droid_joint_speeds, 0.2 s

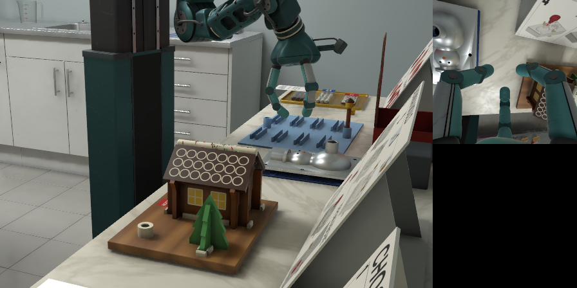R joints 21 -4 118 38 -107 85, 386 -52 976, 21 -12 -97, -13 -99 10, 41, tips 0 -29 152, 25 15 153, -25 15 153. Torso joints 840. Base. Camera 858 -1068 1234, -53 80 -29, 83 56 2

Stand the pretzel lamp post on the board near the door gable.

[-0.97, -0.20, 0.20, -0.33, 0.17, 0.11, 0.72, 0.000, 0.000, 0.000, 0.000, 0.000, 0.000, 0.000, 0.000, 0.000, 0.000, 0.000, 0.000, 0.00]
